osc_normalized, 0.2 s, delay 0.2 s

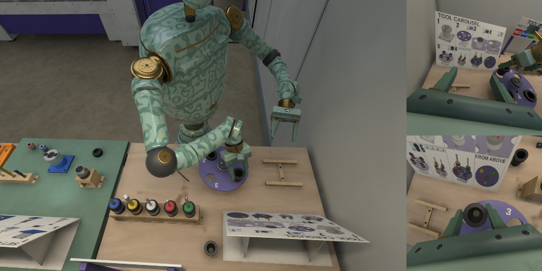R 435 -197 176, 43 -22 -88, -45 -89 0, 52. L 498 17 253, 42 -81 -40, -89 -46 0, 75. Base. Camera 586 -575 971, -39 44 -81, 77 63 -3

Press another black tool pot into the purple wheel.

[-0.011, 0.005, -0.030, 0.000, 0.000, 0.000, 0.23, 0.000, 0.000, 0.000, 0.000, 0.000, 0.000, -0.36, 0.000, 0.000, 0.000]
